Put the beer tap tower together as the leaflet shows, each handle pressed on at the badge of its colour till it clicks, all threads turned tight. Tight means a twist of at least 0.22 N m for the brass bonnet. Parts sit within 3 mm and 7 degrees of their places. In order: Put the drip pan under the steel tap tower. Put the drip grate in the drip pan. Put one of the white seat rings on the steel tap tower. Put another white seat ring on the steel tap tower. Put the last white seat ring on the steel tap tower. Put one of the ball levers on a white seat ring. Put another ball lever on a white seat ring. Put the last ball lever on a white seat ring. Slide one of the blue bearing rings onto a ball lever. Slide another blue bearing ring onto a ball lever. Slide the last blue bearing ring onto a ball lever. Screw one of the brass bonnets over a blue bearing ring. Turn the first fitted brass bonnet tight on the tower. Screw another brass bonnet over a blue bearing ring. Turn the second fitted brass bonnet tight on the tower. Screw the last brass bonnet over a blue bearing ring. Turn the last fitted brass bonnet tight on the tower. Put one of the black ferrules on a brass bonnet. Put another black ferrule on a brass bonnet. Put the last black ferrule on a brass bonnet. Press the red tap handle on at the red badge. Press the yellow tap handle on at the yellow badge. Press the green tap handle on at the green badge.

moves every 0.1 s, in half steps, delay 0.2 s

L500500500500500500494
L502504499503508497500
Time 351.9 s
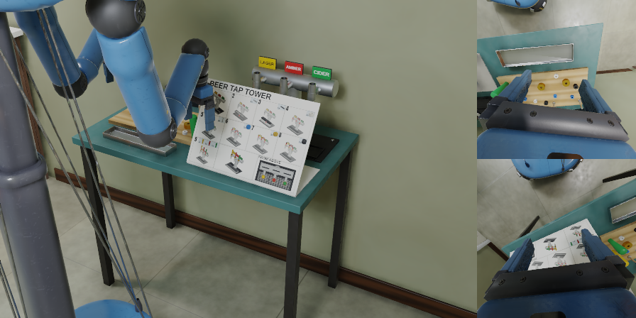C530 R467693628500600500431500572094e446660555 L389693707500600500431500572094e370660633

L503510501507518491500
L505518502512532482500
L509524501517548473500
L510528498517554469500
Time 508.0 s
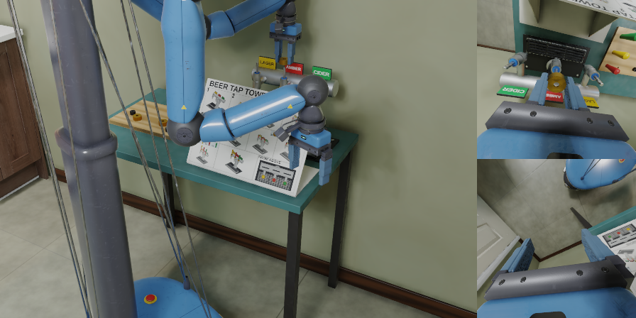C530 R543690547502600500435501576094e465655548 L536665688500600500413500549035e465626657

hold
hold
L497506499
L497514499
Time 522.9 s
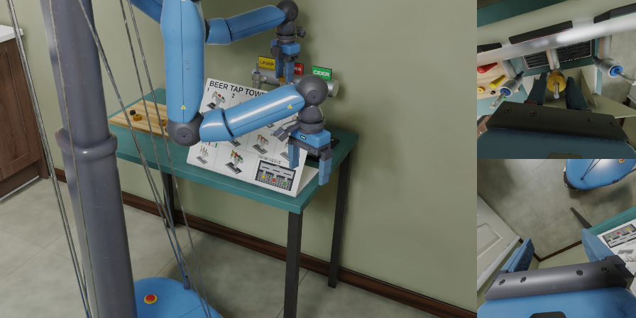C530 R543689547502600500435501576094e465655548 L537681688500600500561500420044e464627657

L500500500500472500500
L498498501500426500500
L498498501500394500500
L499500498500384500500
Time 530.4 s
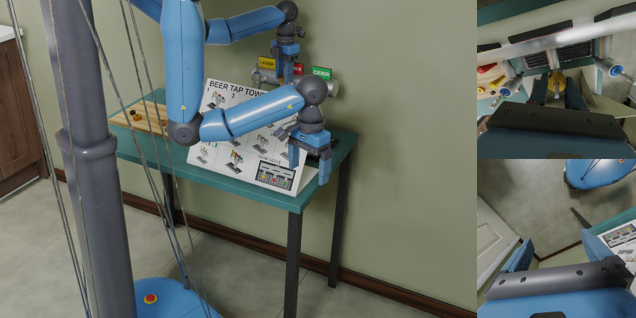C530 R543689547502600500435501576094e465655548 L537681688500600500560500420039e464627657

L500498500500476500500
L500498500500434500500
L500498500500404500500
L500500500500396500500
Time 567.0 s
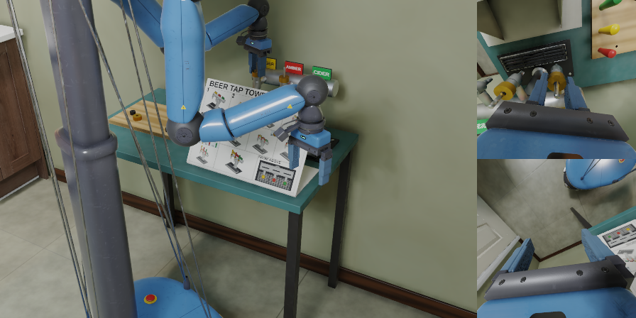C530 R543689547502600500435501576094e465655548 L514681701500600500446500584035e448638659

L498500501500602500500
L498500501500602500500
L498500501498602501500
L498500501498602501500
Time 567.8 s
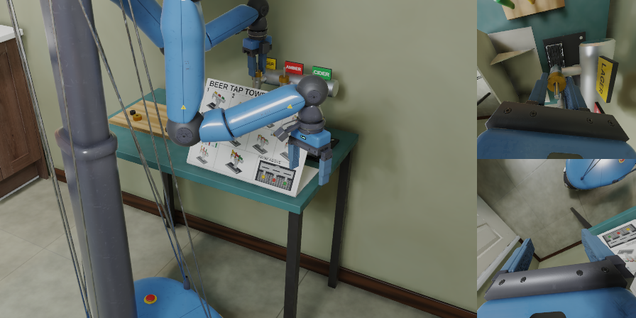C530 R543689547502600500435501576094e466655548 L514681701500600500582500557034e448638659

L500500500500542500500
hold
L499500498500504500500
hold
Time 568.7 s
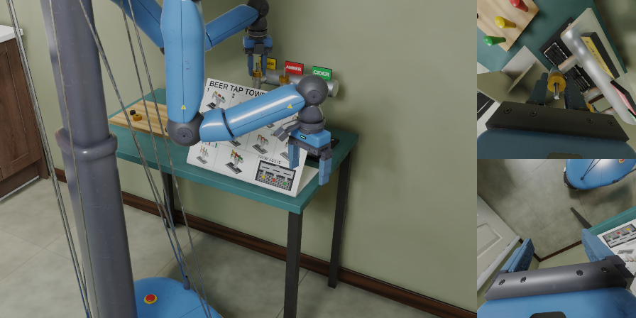C530 R543689547502600500435501576094e465655548 L514681702500600500599500515039e448638659

hold
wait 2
L498482505500496500500
L495466512500490500500
L488462521500480500500
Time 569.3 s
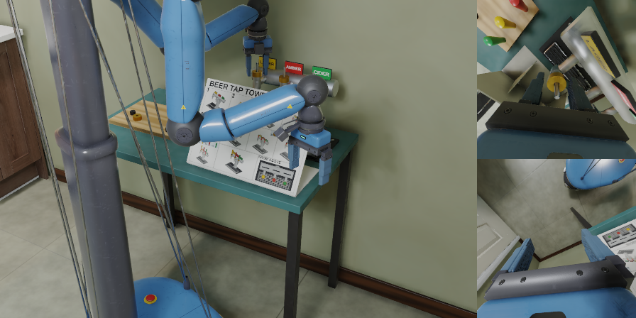C530 R543689547502600500435501576094e465655548 L514681701500600500599500514048e448638659

L480470528500472500500
L464484531500462500500
L443500533500454500500
L421516535500448500500
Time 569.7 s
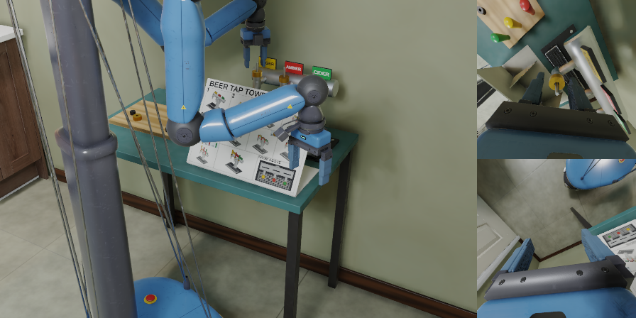C530 R543690547502600500435501576094e465655548 L511674706500600500596500528048e448637662

L404526536499442498500
L392536534499438498500
L387540534497438499500
L387544534498438501500
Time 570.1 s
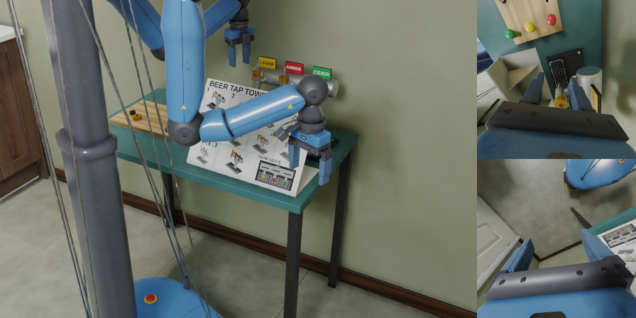C530 R543690547502600500435501576094e466655548 L495677713501600500578499563048e438642662

L388544531498438501500
L387546529499438498500
L387546529499440498500
L388548526500440500500
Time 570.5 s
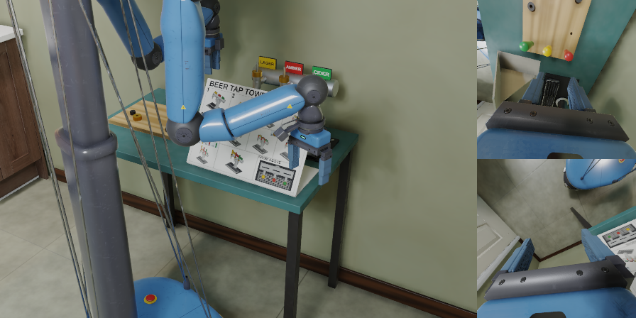C530 R543689547502600500435501576094e465655548 L470686720502600499540500592048e424648659

L389550524501440502500
L391556523501438502500
L393558524501438502500
L393560524501440502500
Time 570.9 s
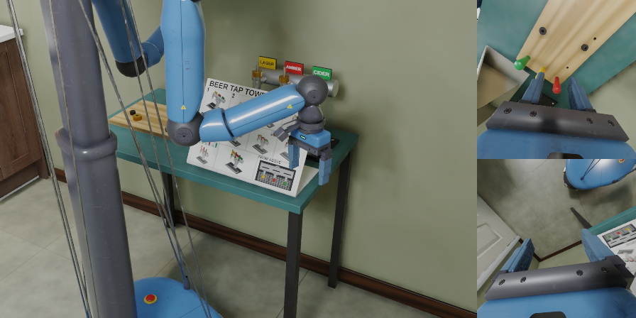C530 R543689547502600500435501576094e466655548 L446697726503600500495501600048e413652654

L393562524499440503500
L397564522499438503500
L402562522500442504500
L416556519500450504500
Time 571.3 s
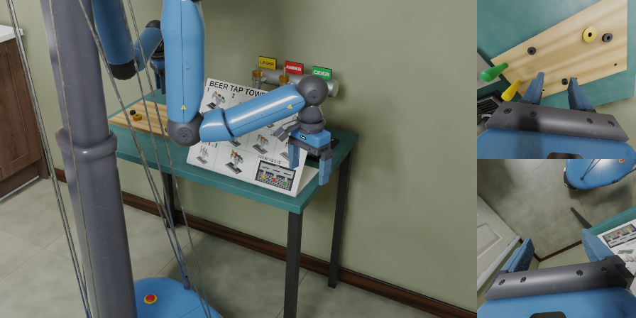C530 R543689547502600500435501576094e466655548 L422710731503600500450501587048e407653652

L430548517499458503500
L446542513499468503500
L461534511501476502500
L476526505501484502500
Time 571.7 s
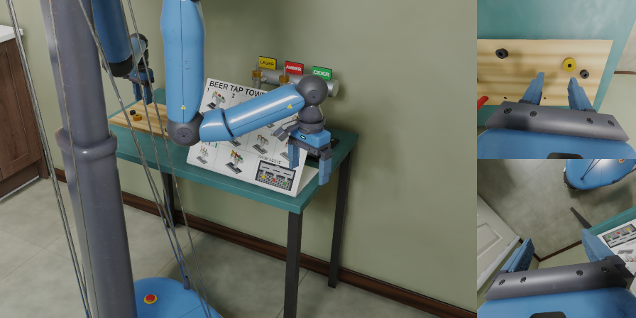C530 R543689547502600500435501576094e466655548 L403723735501600500420501560048e403652656

L487518504500492500500
L493512504
L498506501500498500500
L500502500
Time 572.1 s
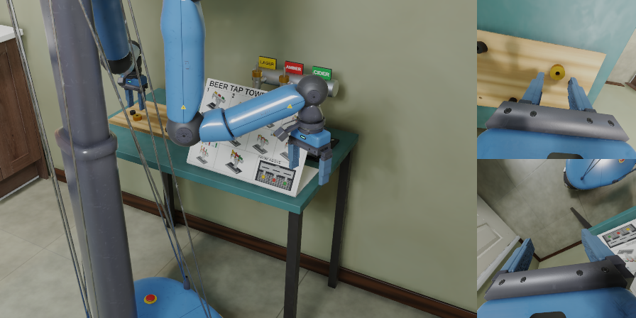C530 R543689547502600500435501576094e465655548 L397729737500600500413500549048e401651660

hold
hold
L499510498501502502500
L499522498
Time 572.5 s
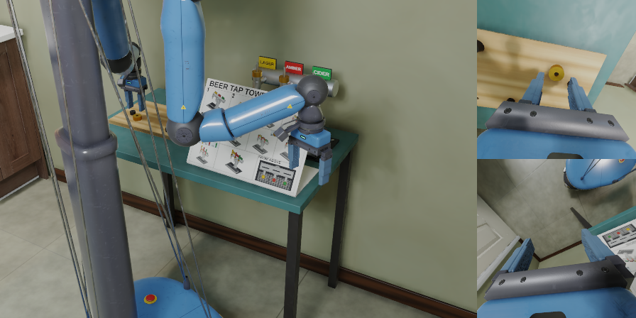C530 R543689547502600500435501576094e465655548 L397730737500600500413500549048e401650660

L502532499
L500536500
L500532500
L500526500500500500460
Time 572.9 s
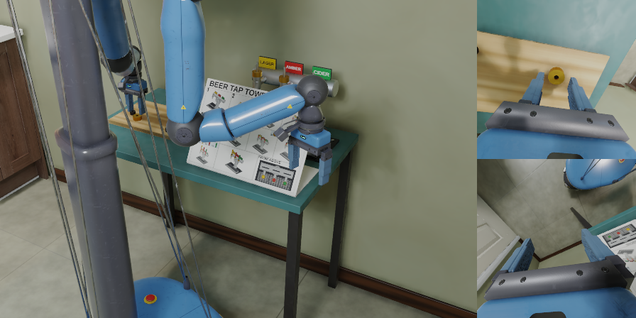C530 R543689547502600500435501576094e465655548 L397735737500600500413500549048e401650661

L500514500500500500460
L500502500502500499460
L499498498500500500460
L499500498500500500490
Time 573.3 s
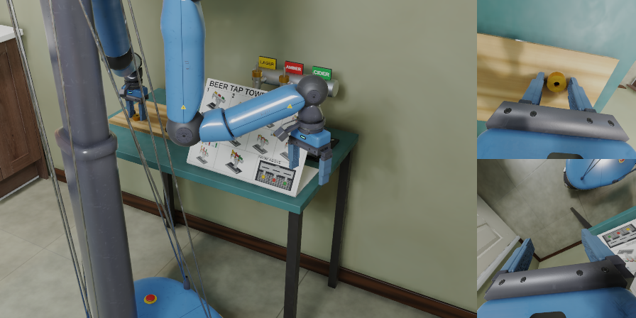C530 R543689547502600500435501576094e465655548 L397740737500600500413500549043e401649664

L500500500500500500490
L500500500500500500490
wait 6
L500502500
hold
hold
L511488499502500499500
L521472496
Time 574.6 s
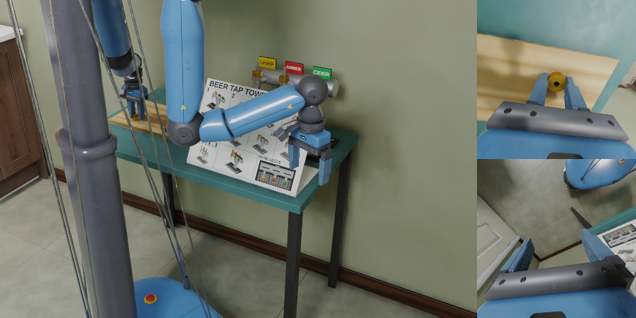C530 R543689547502600500435501576094e465655548 L396740737500600500413500549035e401649664

L530464494504498498500
L538462492504498496500
L545462491504498496500
L549460491507498496500
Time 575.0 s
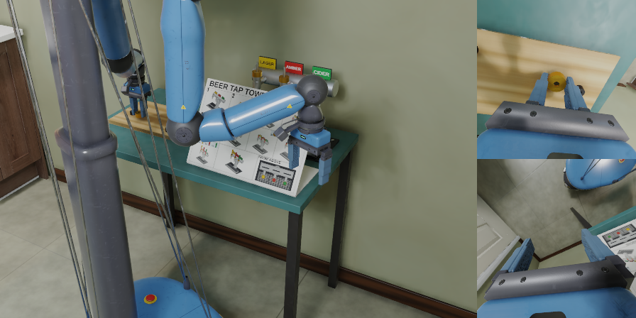C530 R543689547502600500435501576094e465655548 L401736736500600502413499549035e402651659

L561454488509498496500
L575446485509498496500
L590440484510498493500
L598434482512498492500
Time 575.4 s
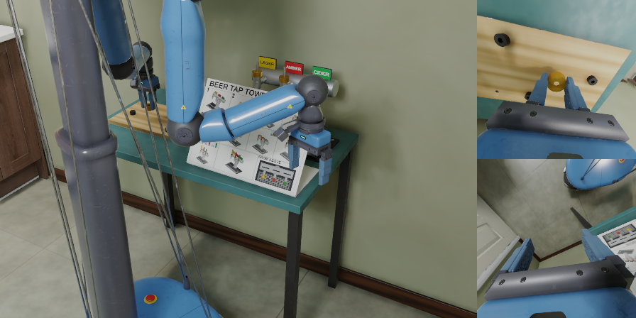C530 R543689547502600500435501576094e466655548 L412726734503600507412499547035e405653651

L602432481512498492500
L604432480512496492500
L605434482514496493500
L603434482514496493500
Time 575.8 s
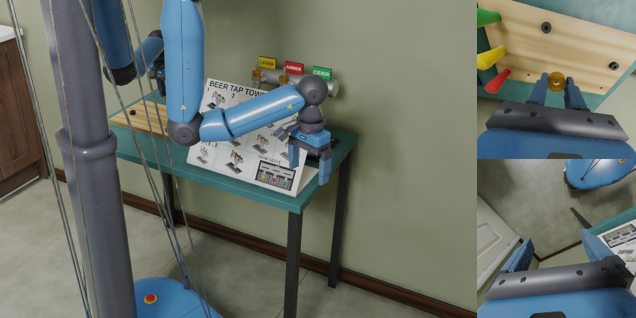C530 R543689547502600500435501576094e465655548 L433712730508598516411499546035e407654644

L603434482512498492500
L605432482512498492500
L604432480513496494500
L604432480513496494500
